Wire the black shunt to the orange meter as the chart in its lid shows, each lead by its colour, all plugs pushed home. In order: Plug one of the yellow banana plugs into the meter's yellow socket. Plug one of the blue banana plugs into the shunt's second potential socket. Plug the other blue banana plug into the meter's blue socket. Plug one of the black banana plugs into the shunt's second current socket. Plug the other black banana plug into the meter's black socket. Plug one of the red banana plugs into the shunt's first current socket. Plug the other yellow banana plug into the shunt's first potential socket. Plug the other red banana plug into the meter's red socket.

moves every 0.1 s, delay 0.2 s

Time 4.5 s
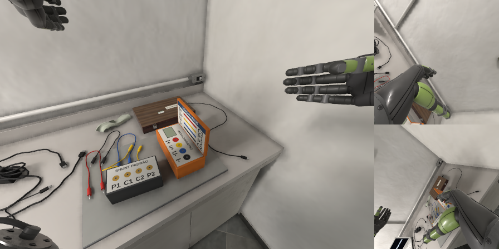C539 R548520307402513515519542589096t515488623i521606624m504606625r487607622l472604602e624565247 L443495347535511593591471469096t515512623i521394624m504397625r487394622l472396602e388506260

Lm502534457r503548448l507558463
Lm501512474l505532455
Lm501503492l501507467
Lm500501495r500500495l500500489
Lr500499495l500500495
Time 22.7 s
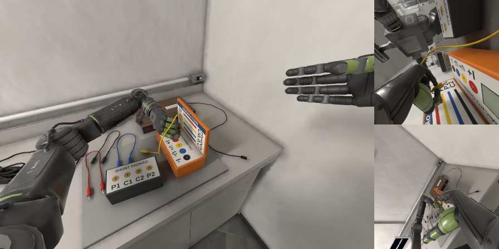C539 R548520306402513515519542589096t515488623i521606624m504606625r487607622l472604602e625565246 L495594357593537498500505600000t518465607i519444609m507455563r490456555l478458550e415575319

hold
L499502499501501497500
L498505499503501493500
L498509499505502490500
L497512499506502488500
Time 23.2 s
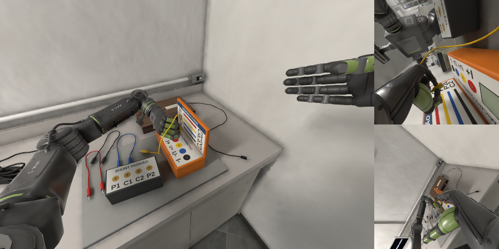C539 R548520306402513515519542589096t515488623i521606624m504606625r487607622l472604602e624565246 L495594357593536498501504600000t518465607i519444609m507455563r490456555l478458550e415576319

L497515499505502489500
L498516499504501492500
L499513499503501496500
L500508499
L500504499500500500500
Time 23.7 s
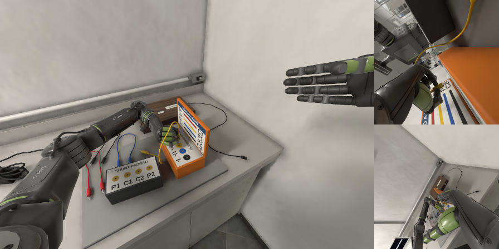C539 R548520306402513515519542589096t515488623i521606624m504606625r487607622l472604602e625565246 L494601357598518497504495600000t518465607i519444609m507455563r490456555l478458550e416582317

L500502499
L500501498
L500502498
L500502499
L500502499
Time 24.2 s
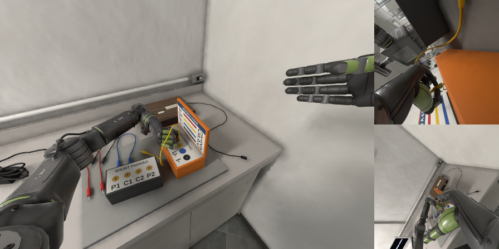C539 R548520306402513515519542589096t515488623i521606624m504606625r487607622l472604602e624565246 L493604357599517497504494600000t518465607i519444609m507455563r490456555l478458550e417583317

hold
hold
hold
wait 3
L500500499499500500500
L500502500497500501500
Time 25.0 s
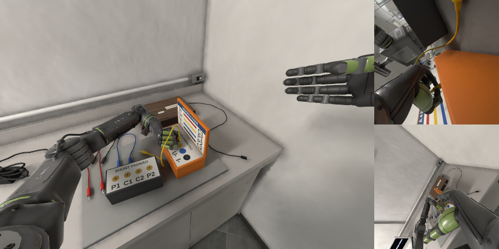C539 R548520306402513515519542589096t515488623i521606624m504606625r487607622l472604602e624565246 L493605357599517497504494600000t518465607i519444609m507455563r490456555l478458550e417583317

L500503500496500501500
L501504500497500501500
L501504499498500501500
L500504499
L500505499
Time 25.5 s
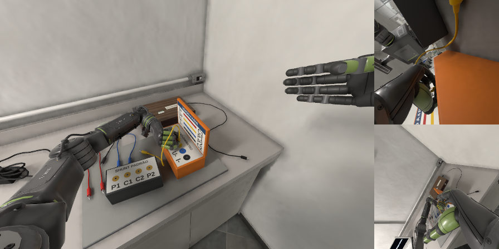C539 R548520306402513515519542589096t515488623i521606624m504606625r487607622l472604602e624565246 L494607358598518496504499600000t517464606i519444609m507455563r490456555l478458550e419584318

L500506499
L500507499
L500508499
L500508500
L500507500
